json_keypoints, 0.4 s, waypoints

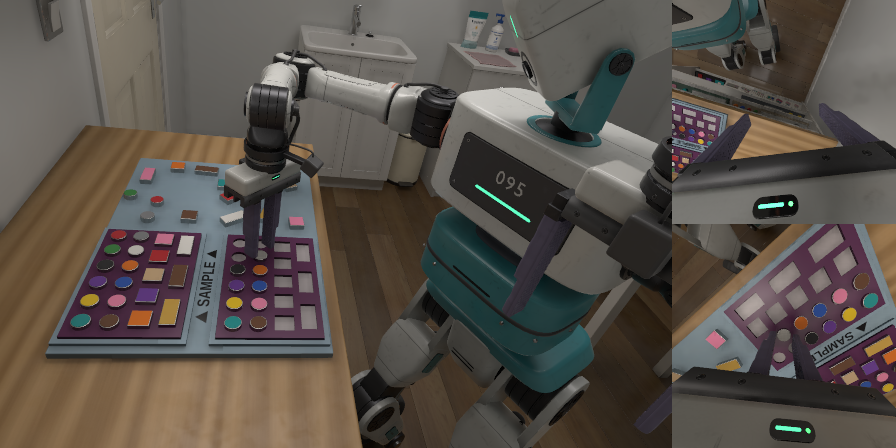R 392 -266 51, 0 0 -100, 95 31 1, 31. L 320 220 264, 0 0 -100, 0 100 0, 128. Base. Camera 690 287 562, -53 -62 -58, -82 55 15
{"right": {"points": [391.4, -266.0, 170.7, 368.0, -273.6, 50.6, 416.0, -257.8, 50.9]}, "left": {"points": [320.2, 219.9, 384.1, 320.2, 293.8, 264.0, 320.2, 145.8, 264.1]}, "base": [0.0, 0.0, 0.000]}

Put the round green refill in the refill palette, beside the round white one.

{"right": {"points": [465.8, -406.6, 186.8, 440.3, -414.9, 66.7, 492.0, -397.9, 66.9]}, "left": {"points": [320.5, 220.0, 383.9, 320.5, 293.9, 263.8, 320.5, 145.9, 263.9]}}
